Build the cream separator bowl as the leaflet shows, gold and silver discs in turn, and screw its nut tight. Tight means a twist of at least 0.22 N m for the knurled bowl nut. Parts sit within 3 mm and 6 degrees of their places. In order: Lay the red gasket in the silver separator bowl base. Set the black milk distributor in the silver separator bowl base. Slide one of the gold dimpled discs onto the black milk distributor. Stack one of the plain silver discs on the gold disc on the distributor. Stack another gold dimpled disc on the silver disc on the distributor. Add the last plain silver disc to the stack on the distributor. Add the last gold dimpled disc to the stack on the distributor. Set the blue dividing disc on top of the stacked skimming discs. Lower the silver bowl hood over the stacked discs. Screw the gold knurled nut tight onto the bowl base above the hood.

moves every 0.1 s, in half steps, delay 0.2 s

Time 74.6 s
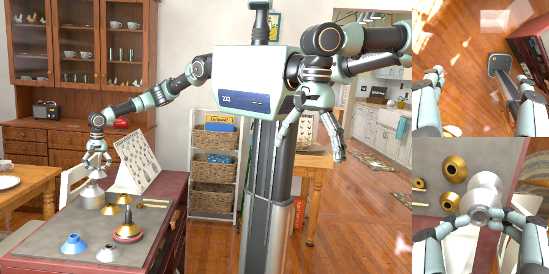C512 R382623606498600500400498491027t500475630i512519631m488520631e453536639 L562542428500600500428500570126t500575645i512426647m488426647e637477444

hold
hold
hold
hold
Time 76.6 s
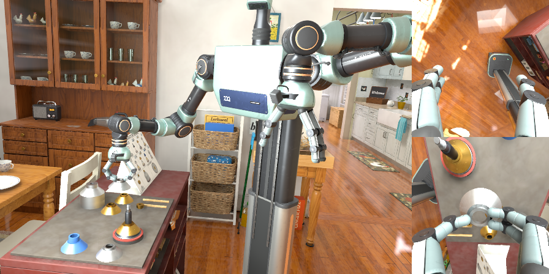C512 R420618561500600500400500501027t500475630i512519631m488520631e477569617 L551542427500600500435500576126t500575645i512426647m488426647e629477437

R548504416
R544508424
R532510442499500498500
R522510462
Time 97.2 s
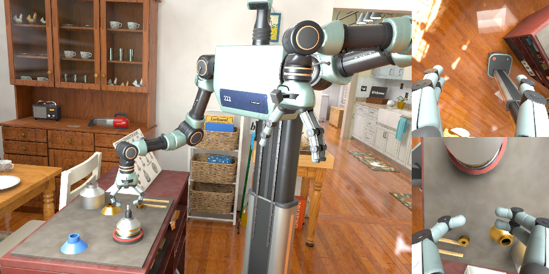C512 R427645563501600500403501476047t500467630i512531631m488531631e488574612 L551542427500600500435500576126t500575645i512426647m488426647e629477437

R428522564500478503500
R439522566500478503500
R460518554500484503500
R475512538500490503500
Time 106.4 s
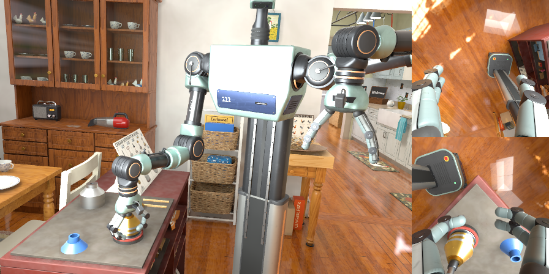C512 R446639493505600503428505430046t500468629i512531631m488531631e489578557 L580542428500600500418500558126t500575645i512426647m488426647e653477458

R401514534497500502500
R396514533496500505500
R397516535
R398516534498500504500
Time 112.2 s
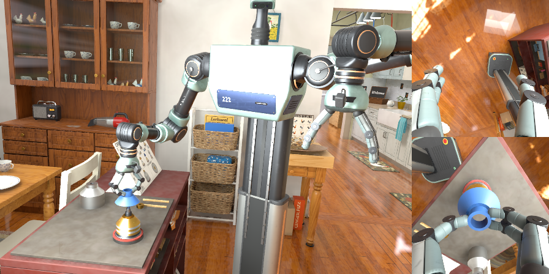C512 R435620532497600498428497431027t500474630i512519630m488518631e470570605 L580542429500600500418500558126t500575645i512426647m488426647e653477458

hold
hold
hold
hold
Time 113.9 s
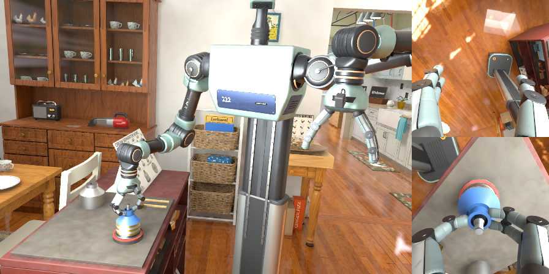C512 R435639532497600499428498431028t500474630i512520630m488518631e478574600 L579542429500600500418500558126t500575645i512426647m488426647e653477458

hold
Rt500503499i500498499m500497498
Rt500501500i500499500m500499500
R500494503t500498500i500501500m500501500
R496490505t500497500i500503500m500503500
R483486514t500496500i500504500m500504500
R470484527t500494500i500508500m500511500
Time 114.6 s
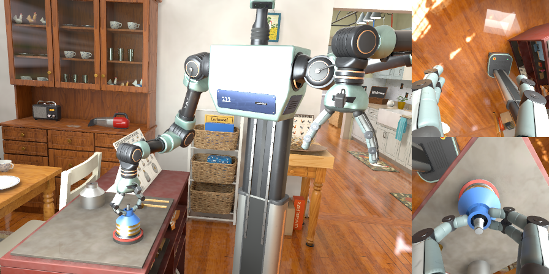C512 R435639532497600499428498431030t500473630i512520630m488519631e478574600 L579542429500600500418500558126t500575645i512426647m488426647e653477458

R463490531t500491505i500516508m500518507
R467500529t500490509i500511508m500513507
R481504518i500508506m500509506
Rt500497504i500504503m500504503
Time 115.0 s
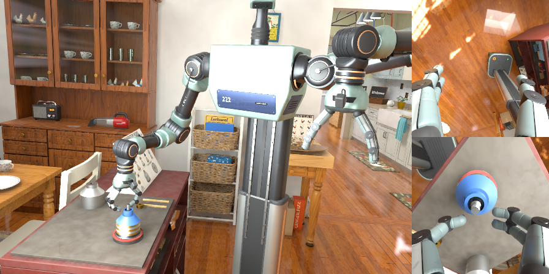C512 R430636537497600499428498431046t500466631i512529633m488530633e471570605 L579542428500600500418500558126t500575645i512426647m488426647e653477458

R501498502t500498502
hold
Rt500501499 B499500500
Rt500502499 B494497500
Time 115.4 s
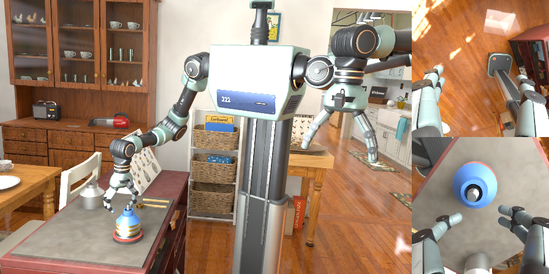C512 R427637539498600499428498431063t500459639i512538639m488539640e469569607 L579542429500600500418500558126t500575645i512426647m488426647e653477458

B485490500
B473483500
B463478500
B454473501
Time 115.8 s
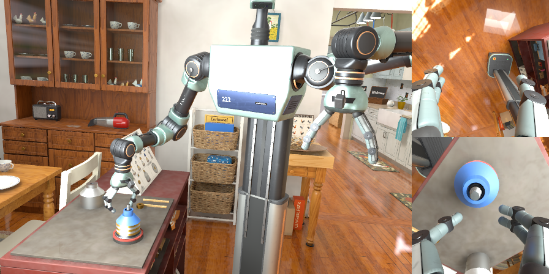C512 R427637541497600500428498431062t500460639i512539640m488539640e469569610 L580542430500600501418500558126t500575645i512426647m488426647e653477462

B448469501
B446468500
B446468500
B449469500
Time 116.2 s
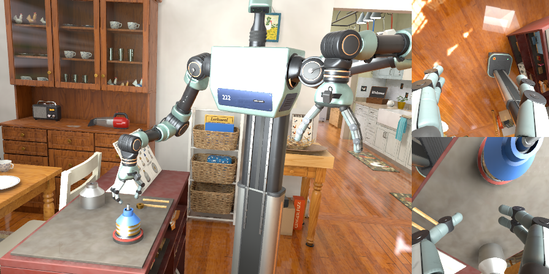C512 R429636564497600499428498431062t500460639i512539640m488539640e471568633 L581541454500600500418500558126t500575645i512426647m488426647e655478484

B453472500
B460476500
B467480500
B478487500
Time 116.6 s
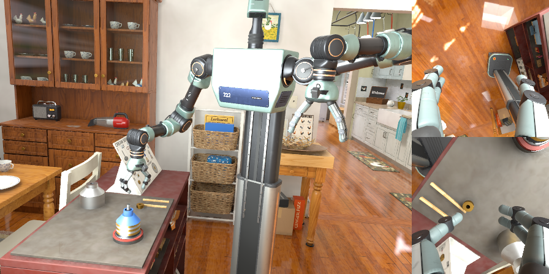C512 R431636590497600499428497431062t500460639i512539640m488539640e473569658 L584541481500600500418500558126t500575645i512426647m488426647e657477510

B488493500
hold
hold
hold
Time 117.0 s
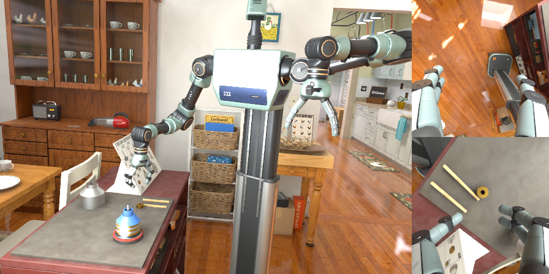C512 R432636603497600499428497431062t500460639i512539640m488539640e474569671 L585541494500600499418500557126t500575645i512426647m488426647e658477522

hold
hold
hold
hold
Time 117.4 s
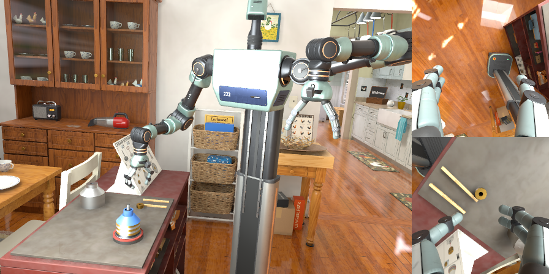C512 R432637601497600500428498431062t500460639i512539640m488539640e474569670 L584542491500600501418500557126t500575645i512426647m488426647e658477522

hold
hold
R497498500
R476496500
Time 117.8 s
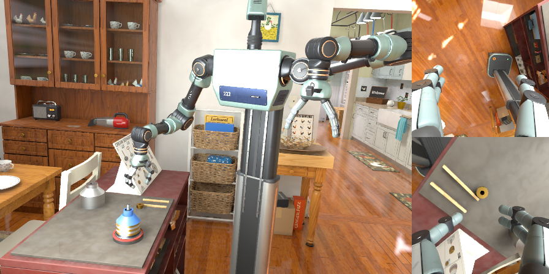C512 R432636602497600499428498431062t500460639i512539640m488539640e474569670 L584541493500600500418500558126t500575645i512426647m488426647e658477522

R448492500
R424488500
R403484498
R394484497
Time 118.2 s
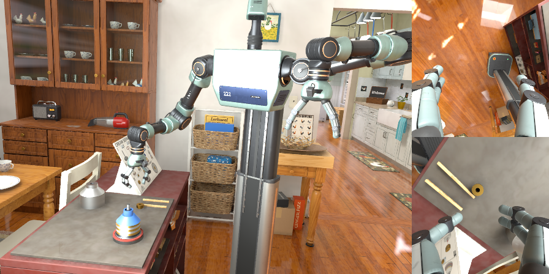C512 R426636602497600499428498431062t500460639i512539640m488539640e470568669 L585542492500600500418500557126t500575645i512426647m488426647e658477522

R396484496499500498500
R399484496
R399484496
R404488497
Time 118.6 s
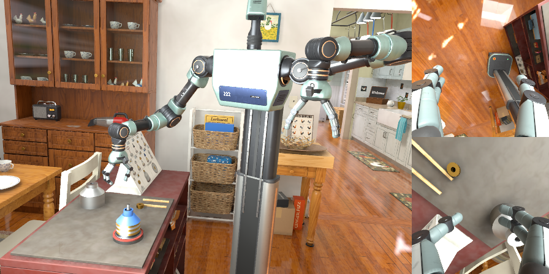C512 R405633601499600499428498431062t500460639i512539640m488539640e457564661 L584542492500600500418500557126t500575645i512426647m488426647e658477522

R414494497
R439506497
R463512500
R483508500
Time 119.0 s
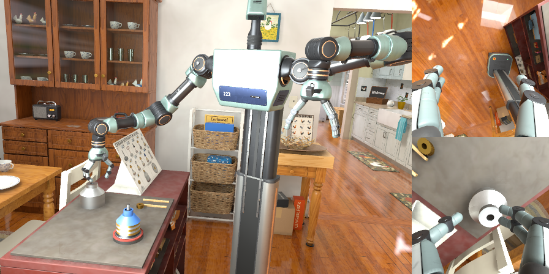C512 R383631600499600499428498431062t500460639i512539640m488539640e447559648 L584542492500600500418500557126t500575645i512426647m488426647e658477522

hold
hold
R502498503500500500500
hold
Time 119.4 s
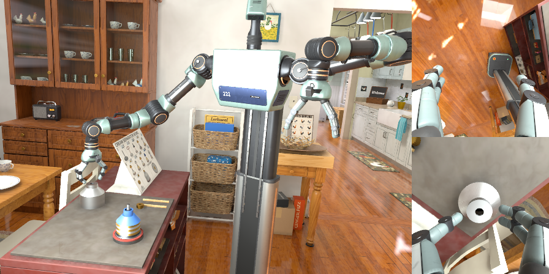C512 R378633600499600499428498431062t500460639i512539640m488539640e445557642 L584542492500600500418500558126t500575645i512426647m488426647e658477522

hold
R501516502t500502497i500496494m500495494
R501534502t500505493i500495493m500495493
R504538502t500504494i500495493m500495493
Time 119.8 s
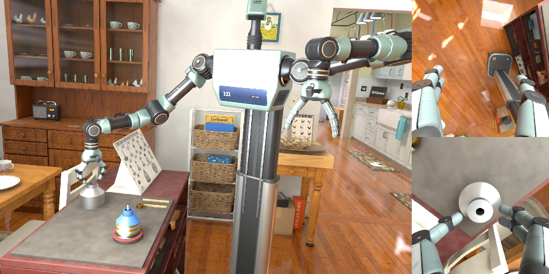C512 R378633600499600499428498431062t500460639i512539640m488539640e445557642 L584542492500600500418500558126t500575645i512426647m488426647e658477522

R501532502i500496496m500496496
R501518502t500501498i500495498m500495498
Rt500501498i500496499m500496499
Rt500503497i500497499m500496499
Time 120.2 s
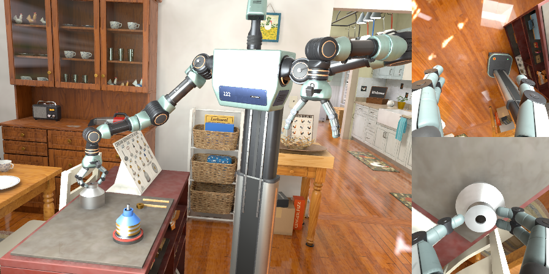C512 R378640600499600499428499431051t500465633i512533632m488533632e445558638 L584542492500600500418500557126t500575645i512426647m488426647e658477522

Rt500504498i500495499m500499499
Rt500499502i500495500
Rt500502501i500498499m500497499
Rt500508499i500495498m500492498
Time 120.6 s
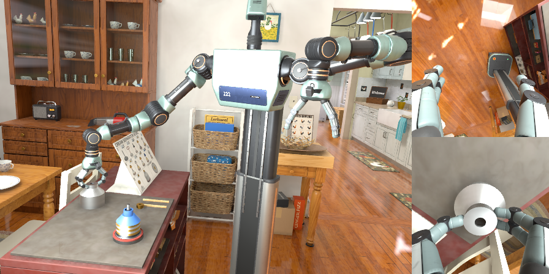C512 R378641600499600499428498431045t500466630i512528631m488530631e445558637 L584542492500600500418500557126t500575645i512426647m488426647e658477522

Rt500514495i500491496m500489496
Rt500514495i500490496m500489496
Rt500513494i500489496m500488496
hold
R501494502
R503490500
R510472490
R521454478
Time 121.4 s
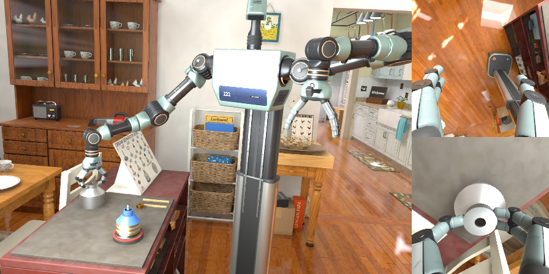C512 R378642600499600499428499431042t500468631i512527630m488528630e445558638 L584542492500600500418500558126t500575645i512426647m488426647e658477522

R537438459
R551434444
R559438435
R560440432
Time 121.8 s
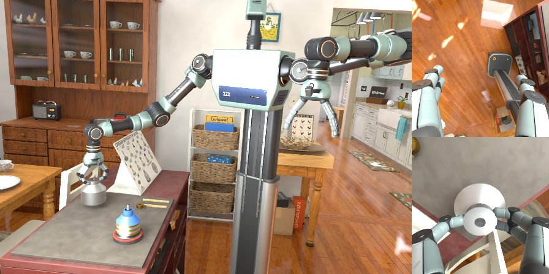C512 R381635597499600499428498431042t500468631i512527630m488528630e447560641 L584542492500600500418500558126t500575645i512426647m488426647e658477522

R558442434
R557442435
R559442435
R559440435
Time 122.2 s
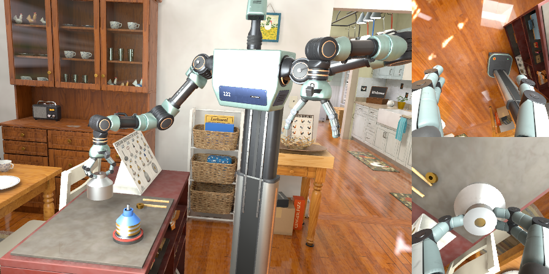C512 R395621580498600499428498431042t500468631i512527630m488528630e452564638 L584542492500600500418500558126t500575645i512426647m488426647e658477522

R558440434
R558442434
R558450434
R561458431
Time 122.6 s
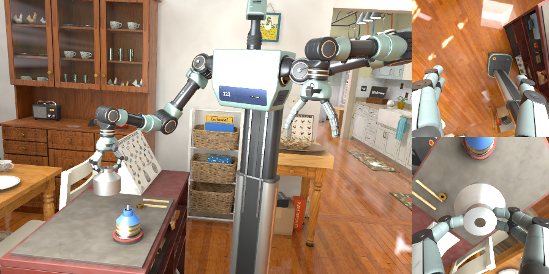C512 R407609565499600499428498431042t500468631i512527630m488528630e457566627 L584542492500600500418500557126t500575645i512426647m488426647e658477522

R565474426
R567490425
R561508431
R556520440
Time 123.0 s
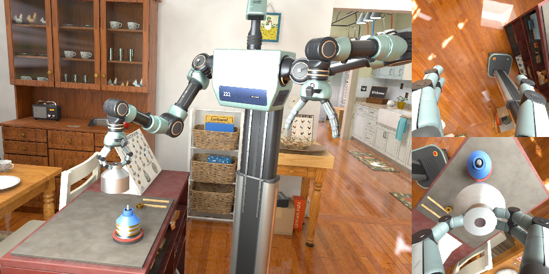C512 R420601550499600499428498431042t500468631i512527630m488528630e466567611 L584542492500600500418500558126t500575645i512426647m488426647e658477522

R543522454
R527516473
R512506489t500514493i500490497m500489497
hold
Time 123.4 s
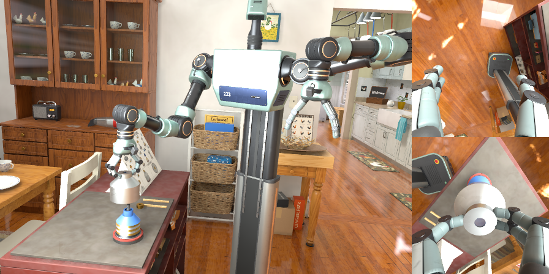C512 R431604537499600499428499431042t500468631i512527630m488528631e476566600 L584542492500600500418500558126t500575645i512426647m488426647e658478522

R500496503
hold
R501500502
R509514496
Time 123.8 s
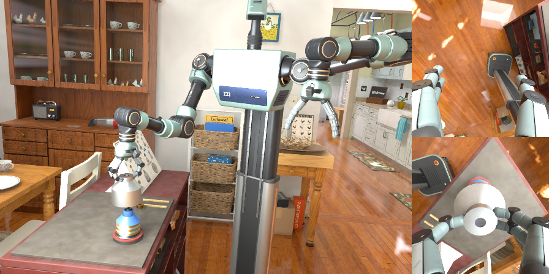C512 R433606534499600499428499431042t500468630i512527631m488528631e478566599 L584542492500600500418500558126t500575645i512426647m488426647e658478522

R516532488501500502500
R513546491
R504550499
R499554506500500500500
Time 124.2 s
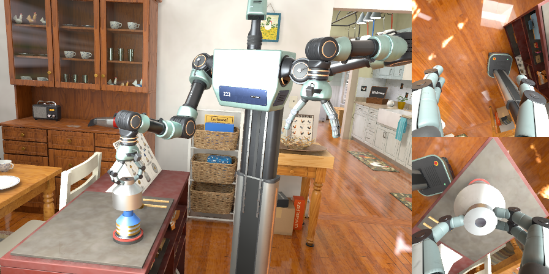C512 R435609533499600499428498431042t500468630i512527631m488529631e480566598 L584542492500600500418500557126t500575645i512426647m488426647e658478522

R499554506
R498554504
R500552503
R500548503
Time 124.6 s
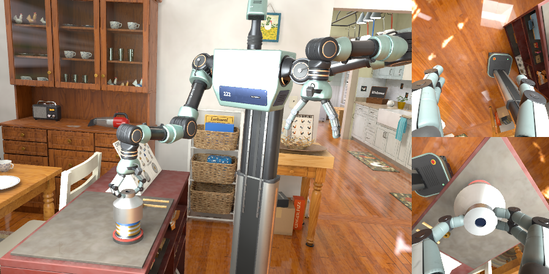C512 R436622532498600500428499431042t500468630i512527631m488529631e480566599 L584542492500600500418500557126t500575645i512426647m488426647e658478522

R500542503
R500534503
R501524504
R501510504
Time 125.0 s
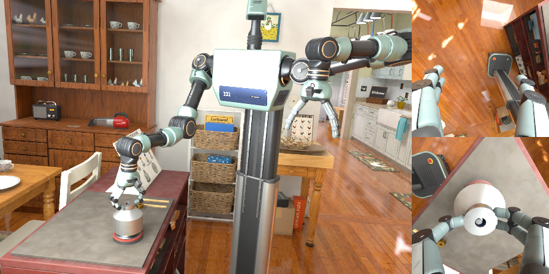C512 R435634532498600500428499431042t500468630i512527631m488529631e479566599 L584542492500600500418500558126t500575645i512426647m488426647e658478522

hold
R500500503
hold
Rt500511496i500492498m500492498
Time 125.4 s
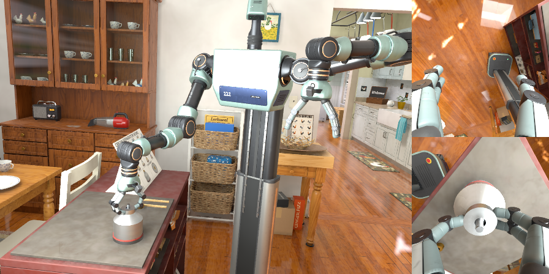C512 R436637532498600500428498431042t500468630i512527631m488528631e479566599 L584542492500600500418500558126t500575645i512426647m488426647e658478522

Rt500504499i500497500m500497500
Rt500500501i500501500m500501500
Rt500499502i500502500m500502500
Rt500497505i500504500m500504500
Rt500498505i500504500
Rt500497504
Rt500499502
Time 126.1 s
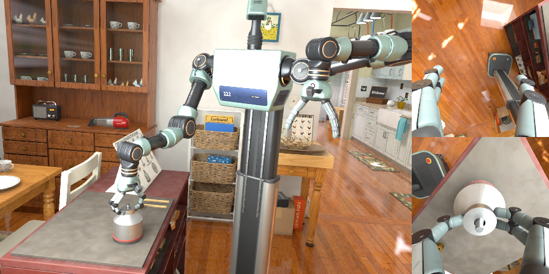C512 R436637532498600500428498431046t500466632i512528631m488530631e479566598 L584542492500600500418500557126t500575645i512426647m488426647e658477522

Rt500497501
Rt500499500
R500498503t500502498i500502501m500502502
R500494503t500504496i500503503m500503503
R500488503500498500500i500503503
R500466507500490500500t500501498
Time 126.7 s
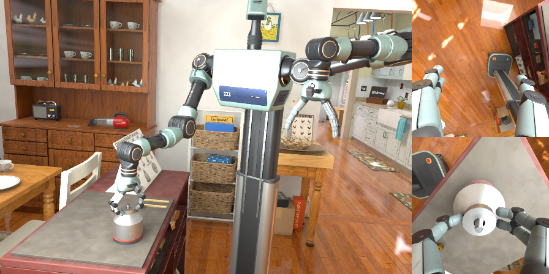C512 R436637532498600500428499431053t500463636i512533631m488534632e479566598 L584542492500600500418500558126t500575645i512426647m488426647e658477522

R500444517500478500500
R499442547500454500500
R499456577500432500500
R498490597500422497500m500499500
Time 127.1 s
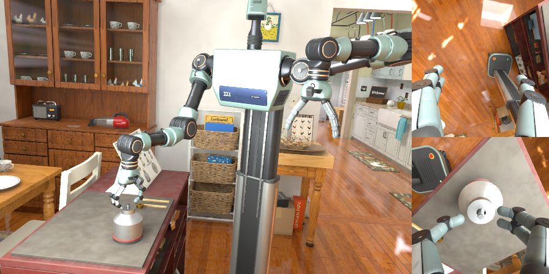C512 R435629534498600499437498422053t500465633i512535634m488535634e480567600 L584542492500600500418500558126t500575645i512426647m488426647e658477522

R494522605500420497500
R494540605502422499500
R498546603500422500500
R498548600500422500500
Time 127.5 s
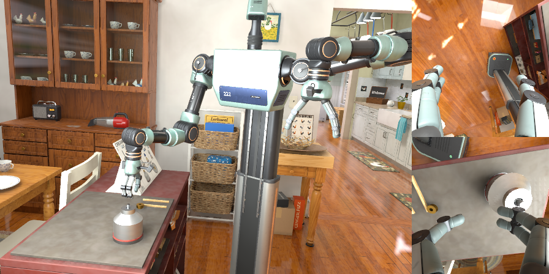C512 R435629554499600498490498401053t500465633i512535634m488535634e482575617 L584542492500600500418500558126t500575645i512426647m488426647e658477522

R497552598502422499500
R497556596502422499500
R498560593499422498500
R497562588499424498500
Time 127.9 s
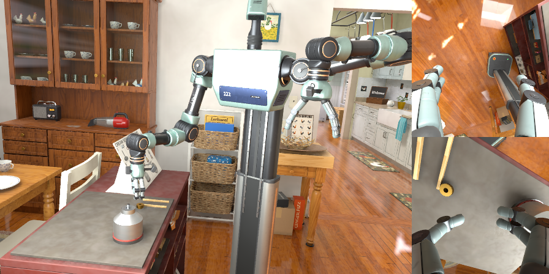C512 R435640576500600499547499411053t500465633i512535634m488535634e482578639 L584542492500600500418500557126t500575645i512426647m488426647e658477522

R497560578500432500500
R499548557500450500500
R499532540500468500500
R501516522
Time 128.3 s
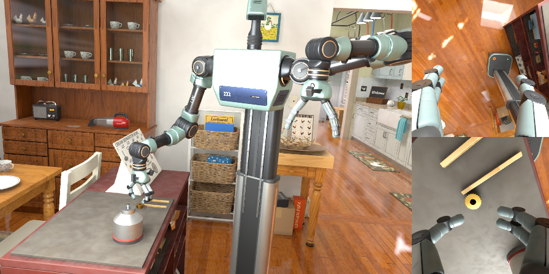C512 R434653593501600499585498447053t500465633i512535634m488535634e481576654 L584542492500600500418500558126t500575645i512426647m488426647e658477522

R500504507500496500500
hold
hold
R501512502t500502498i500495497m500496497
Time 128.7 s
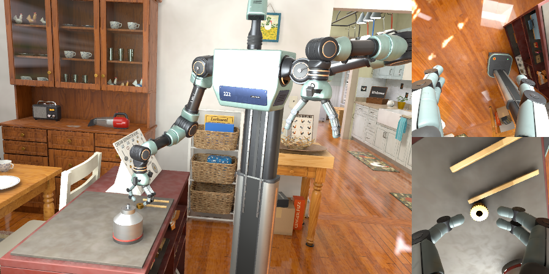C512 R434657597502600499590498456053t500465633i512535634m488535634e481575657 L584542492500600500418500557126t500575645i512426647m488426647e658477522

R502526503t500505497i500494497m500495497
R502528503t500504497i500495497
R500524503i500497499m500496499
Ri500494499m500495499
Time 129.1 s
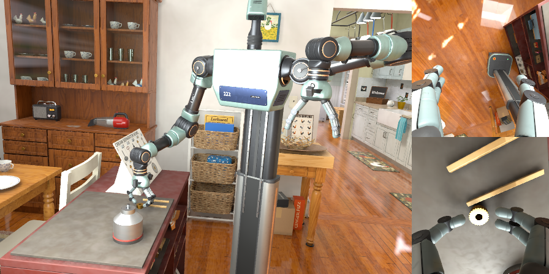C512 R435660597502600499590498456046t500468631i512531631m488531632e481576656 L584542492500600500418500557126t500575645i512426647m488426647e658477522

R502504503t500501500i500495500m500494499
Rt500506500i500495500m500495500
Rt500506500i500495500m500495500
Ri500495500m500495500
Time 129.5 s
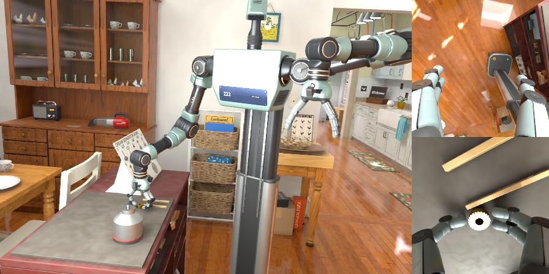C512 R435663597502600499590498456040t500469629i512526631m488526631e481576655 L584542492500600500418500558126t500575645i512426647m488426647e658477522

Rt500498500i500495500m500495500
Ri500495500m500495500
Ri500495500m500499500
Ri500495500m500501500
